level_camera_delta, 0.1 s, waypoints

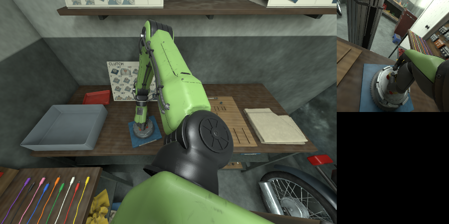R -139 598 360, 5 100 -1, -19 0 -98, 10, tips 17 29 107, 18 65 108, 6 43 74, -10 40 66. Base. Head -66 52. Camera 690, 0 79 61, 100 0 0

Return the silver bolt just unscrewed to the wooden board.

R500501501502504498498t500503500i500497500m500500500r500500499 B500500500 E502500
